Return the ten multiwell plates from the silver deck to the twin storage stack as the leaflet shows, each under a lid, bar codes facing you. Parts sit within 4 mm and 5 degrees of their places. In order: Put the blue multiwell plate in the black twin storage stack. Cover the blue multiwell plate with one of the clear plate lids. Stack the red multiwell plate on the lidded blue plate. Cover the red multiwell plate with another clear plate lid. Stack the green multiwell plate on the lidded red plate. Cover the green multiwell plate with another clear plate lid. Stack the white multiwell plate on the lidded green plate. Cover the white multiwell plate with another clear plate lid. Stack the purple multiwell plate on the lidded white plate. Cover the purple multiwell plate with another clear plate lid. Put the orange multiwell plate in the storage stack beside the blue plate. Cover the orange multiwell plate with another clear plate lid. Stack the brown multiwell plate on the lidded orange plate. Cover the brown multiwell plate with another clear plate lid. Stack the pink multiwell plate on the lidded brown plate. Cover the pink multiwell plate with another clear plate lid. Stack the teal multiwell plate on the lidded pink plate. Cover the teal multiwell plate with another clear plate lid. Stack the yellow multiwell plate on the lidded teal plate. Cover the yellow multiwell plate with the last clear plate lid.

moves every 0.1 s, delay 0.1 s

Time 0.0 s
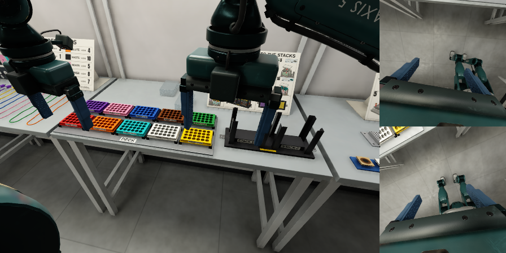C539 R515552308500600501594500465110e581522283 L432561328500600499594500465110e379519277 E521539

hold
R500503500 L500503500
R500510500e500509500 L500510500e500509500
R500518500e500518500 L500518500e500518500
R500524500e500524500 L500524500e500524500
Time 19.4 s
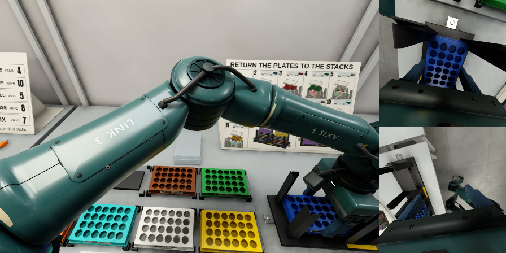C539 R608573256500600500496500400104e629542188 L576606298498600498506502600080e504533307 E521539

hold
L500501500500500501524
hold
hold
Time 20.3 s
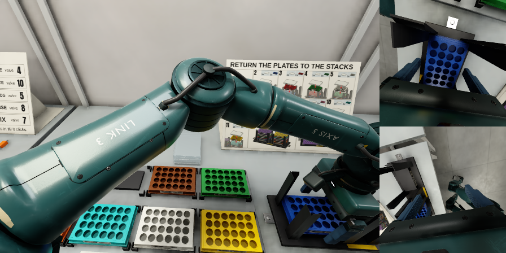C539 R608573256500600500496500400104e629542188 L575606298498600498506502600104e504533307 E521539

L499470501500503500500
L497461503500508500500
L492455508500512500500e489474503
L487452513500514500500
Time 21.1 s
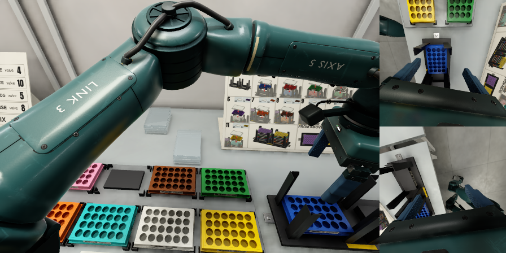C539 R608573256500600500496500400104e629542188 L567576306498600499532501595104e493517311 E521539

L461489536500514501500
L460495537499514501500
L460499538499515501500
L460501538499515500500
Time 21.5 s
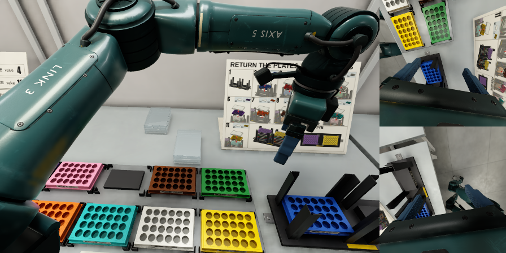C539 R608573256500600500496500400104e629542188 L551570321498600500552501585104e476515320 E521539

L460503537499515500500
L460505537500515500500e462504509
L460507537500515500500
L460508537499515500500
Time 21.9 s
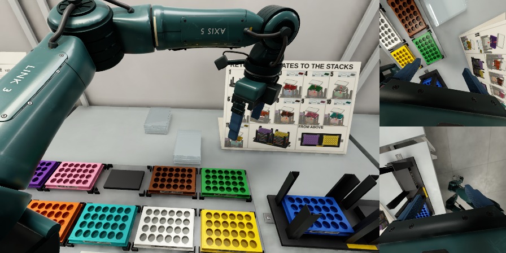C539 R608573256500600500496500400104e629542188 L534571338499600500570501572104e460517325 E521539

L460510537499514500500
L461511537499514500500
L461512536500515500500
L461512536500515500500
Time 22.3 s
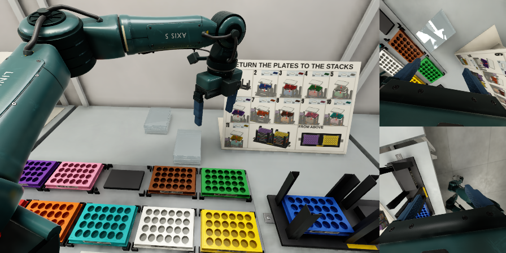C539 R608573256500600500496500400104e629542188 L517575354500600500583500555104e446522328 E521539

L461513537499515500500
L462514537499515501500
L462515536500515500500
L462515536500515500500
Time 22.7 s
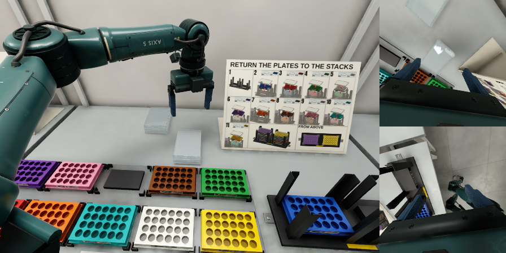C539 R608573256500600500496500400104e629542188 L501581369500600500593500536104e438527328 E521539

L462515536499515500500
L462515536499515500500e498509501
L463515535500515499500e501507502
L466513533500514499500
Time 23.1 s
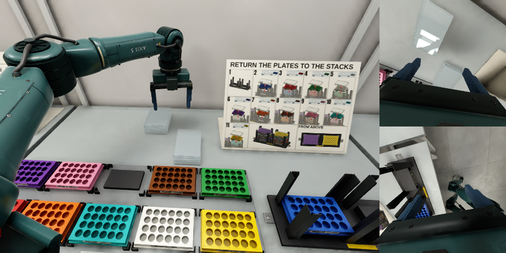C539 R608573256500600500496500400104e629542188 L482588387500600499599500512104e434533329 E521539

L472511527500512500500
L481508519500508500500
L489504512501505500500
L494502508
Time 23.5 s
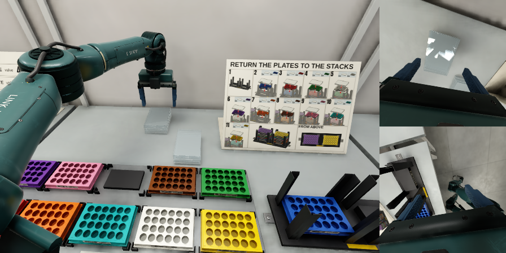C539 R608573256500600500496500400104e629542188 L472592396500600499600500498104e437536329 E521539

L496501505
L498501502500500500500
L500500500
hold
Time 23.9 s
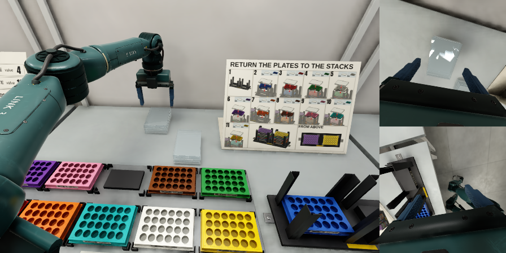C539 R608573256500600500496500400104e629542188 L470593399500600500600500496104e439536330 E521539

hold
hold
L500511497
L500522495
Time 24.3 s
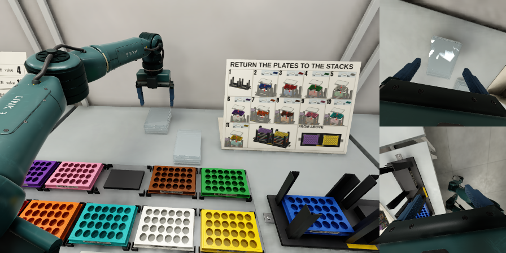C539 R608573256500600500496500400104e629542188 L470593399500600500600500496104e438537330 E521539

L500527495
L501524497
L500518498
L500511499
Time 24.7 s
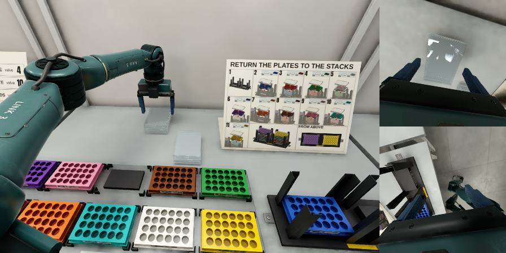C539 R608573256500600500496500400104e629542188 L470603397500600500600500496104e436541330 E521539

L500505500
hold
hold
hold
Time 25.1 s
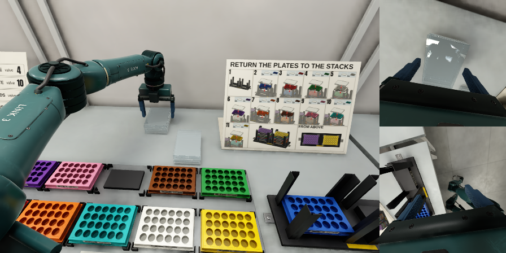C539 R608573256500600500496500400104e629542188 L470605397500600500600500496104e436542330 E521539

L500500500500501500472
hold
hold
hold
hold
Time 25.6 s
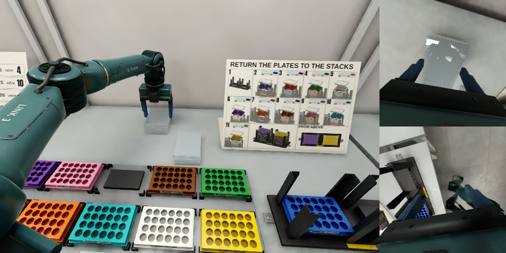C539 R608573256500600500496500400104e629542188 L470605397500600500600500495085e436542330 E521539

hold
L500493499
L501482499500499500500
L506473494500496500500
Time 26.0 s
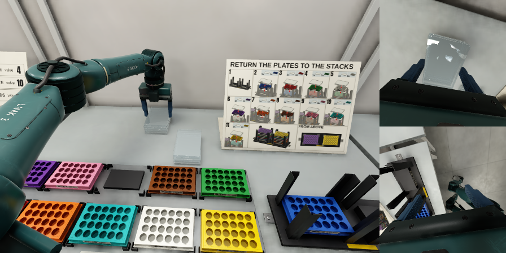C539 R608573256500600500496500400104e629542188 L470602396500600500600500496085e436540330 E521539

L515471486500491501500
L525475476500487501500
L534482468501484500500
L538487463500483500500
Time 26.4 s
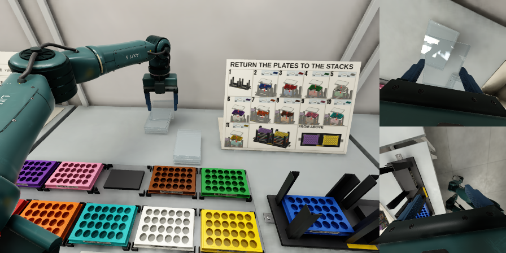C539 R608573256500600500496500400104e629542188 L478592389500600500600500510085e434535329 E521539

L540488462500483500500
L541488462500483500500
L541489462500482500500e511488500
L541489462500482500500e515487500
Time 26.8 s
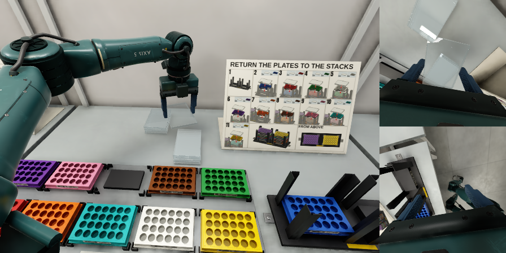C539 R608573256500600500496500400104e629542188 L497587371500600500593500537085e435530328 E521539

L541489462501482500500e519489501
L541490462501482500500e520490500
L541490463500482500500e524488499
L541491462500482500500e528490499
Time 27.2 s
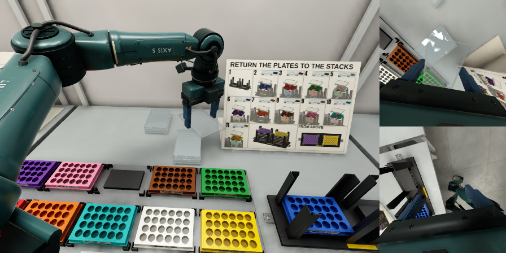C539 R608573256500600500496500400104e629542188 L513583357500600501582500557085e441526328 E521539

L541493462501483500500e530491498
L541494462501483499500
L541495462500482499500
L542496462500482500500
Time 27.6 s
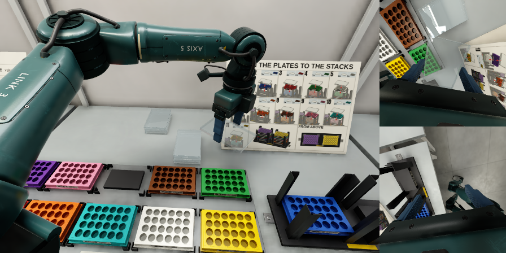C539 R608573256500600500496500400104e629542188 L530580340500600500565500576085e454522328 E521539

L542497462501482500500
L542497462501483499500
L542498461501483499500
L542499461500482499500
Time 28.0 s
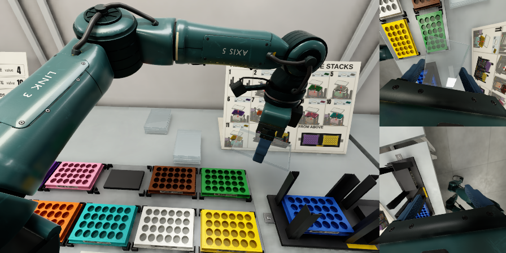C539 R608573256500600500496500400104e629542188 L550578322500600500540500592085e475519322 E521539

L542499462501482499500e541495479
L541499463501483500500e541496475
L539500464501484500500e540498473
L533500470500487499500
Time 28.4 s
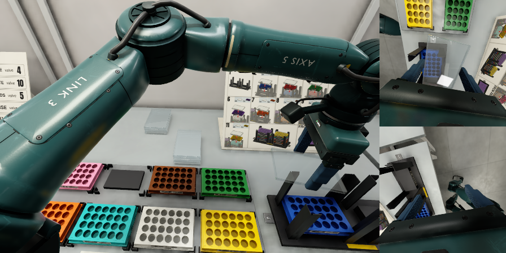C539 R608573256500600500496500400104e629542188 L567578305499600500516500599085e493518312 E521539

L523500479500490499500
L514500487500494499500
L508500492
L505500496500499500500
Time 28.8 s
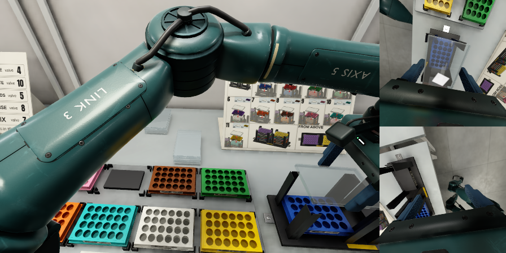C539 R608573256500600500496500400104e629542188 L574578299500600500506500600085e499519307 E521539

hold
hold
hold
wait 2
L499505500
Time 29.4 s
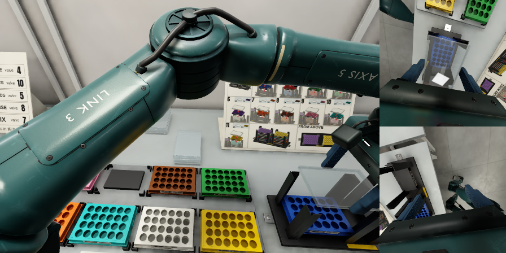C539 R608573256500600500496500400104e629542188 L575578298500600500505500600085e500519306 E521539

L499511500500501500500
L499514500
L500515500
L500520500
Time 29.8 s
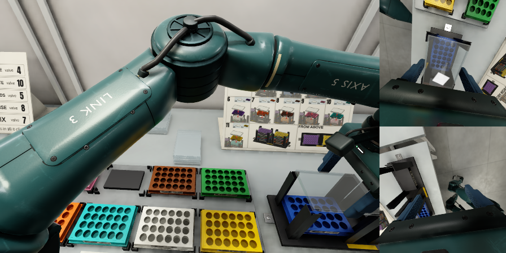C539 R608573256500600500496500400104e629542188 L575584298500600500506500600085e500521307 E521539

L500527500
L500534500
L499538500
L499532500
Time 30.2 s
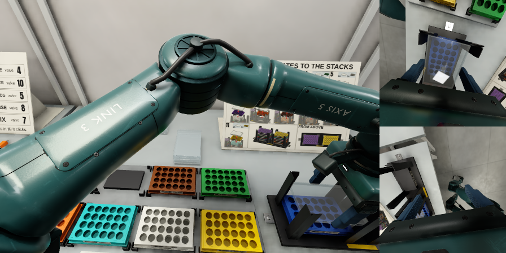C539 R608573256500600500496500400104e629542188 L575595298500600500506500600085e501526308 E521539

L500523500
L500515500
L500509500
L500504500
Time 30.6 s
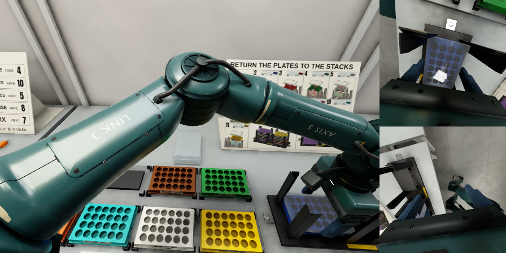C539 R608573256500600500496500400104e629542188 L575604298500600500506500600085e502532308 E521539

hold
hold
hold
L500500500500500500500
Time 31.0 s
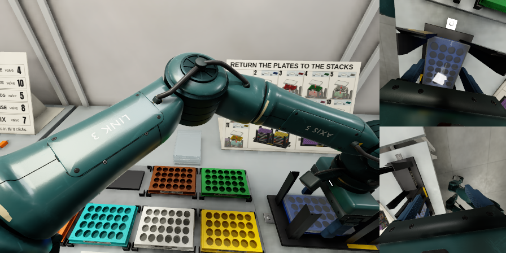C539 R608573256500600500496500400104e629542188 L575604298501600499506501600085e502532309 E521539

hold
hold
hold
L500500500500500500519
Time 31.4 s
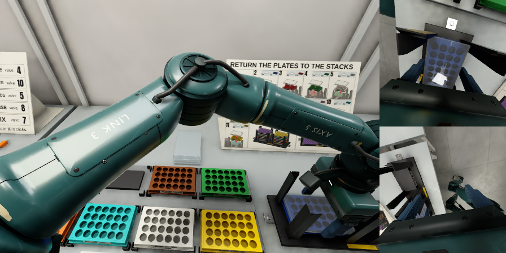C539 R608573256500600500496500400104e629542188 L575604298501600499506501600085e501532309 E521539

hold
hold
hold
L500496500
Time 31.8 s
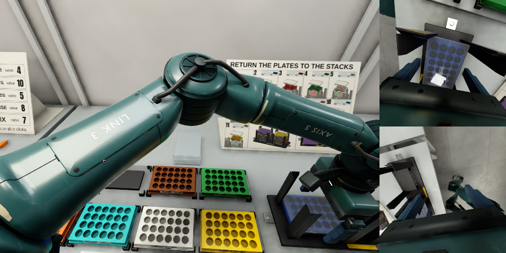C539 R608573256500600500496500400104e629542188 L575604298501600499506501600104e501532309 E521539

L500486500501500501500
L498473500
L494459501
L488451503
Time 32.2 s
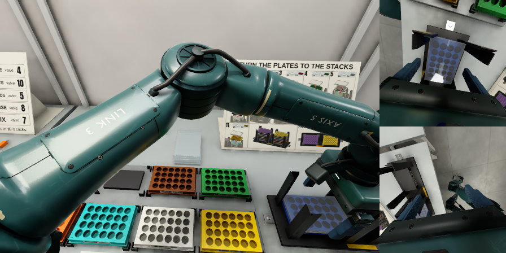C539 R608573256500600500496500400104e629542188 L574594298500600500506500600104e500526309 E521539

L479450504
L470456505
L461465507
L454474509
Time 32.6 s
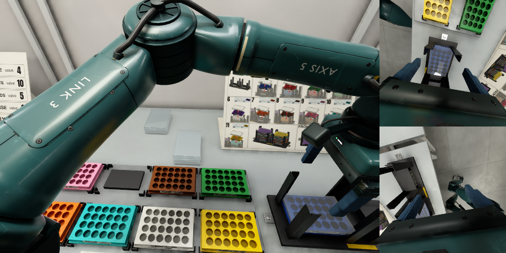C539 R608573256500600500496500400104e629542188 L564577300501600500507500600104e492517312 E521539

L448483510
L446491509
L445498509
L445501510e447496511
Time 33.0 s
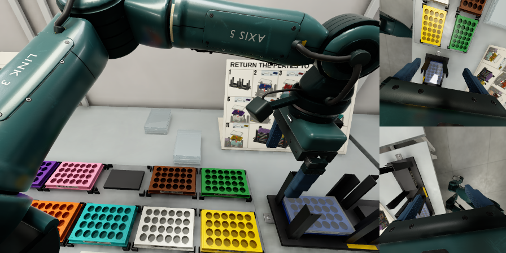C539 R608573256500600500496500400104e629542188 L543570304501600500507500600104e471511320 E521539

L444503510499499501500e447498507
L444504509
L444504508
L445504508
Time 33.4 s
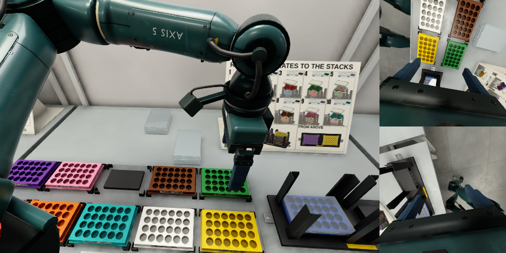C539 R608573256500600500496500400104e629542188 L517571309501600500506500600104e442511323 E521539

L445505507
L444505507
L444505507e442514484
L445505506e443515479
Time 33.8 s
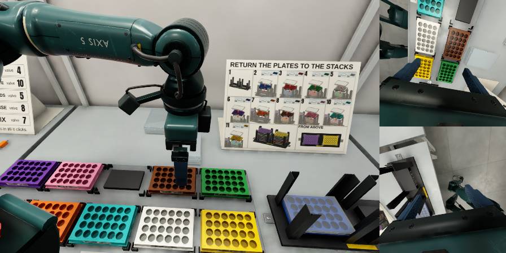C539 R608573256500600500496500400104e629542188 L496572312501600500506500600104e424515321 E521539

L445505505499500501500e445519474
L445505505e447523470
L445505505
L445505504
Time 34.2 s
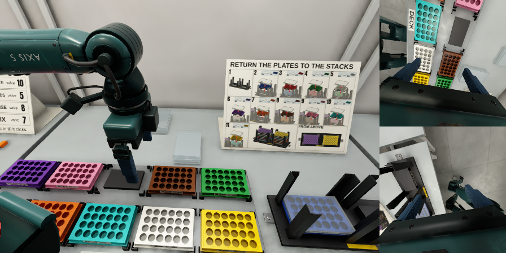C539 R608573256500600500496500400104e629542188 L473574314501600500506500600104e400523310 E521539

L445506503
L445506502499500501500
L445508500
L446510497
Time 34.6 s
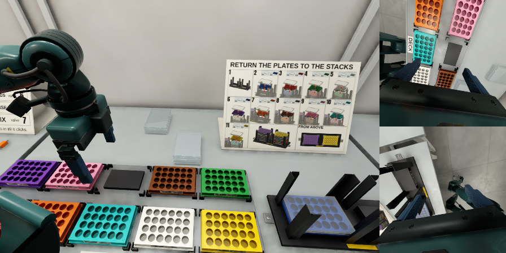C539 R608573256500600500496500400104e629542188 L450577316500600500505500600104e382536292 E521539

L446511495
L447513492499500500500
L447514490
L448515488e495516443
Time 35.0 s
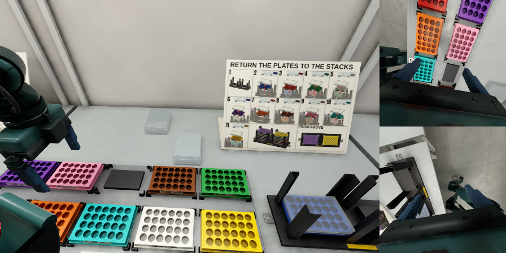C539 R608573256500600500496500400104e629542188 L424582313501600500505500600104e372553264 E521539

L448516487e498501442
L449517485e501489441
L450517484499500500500e504481445
L451517483e507481452
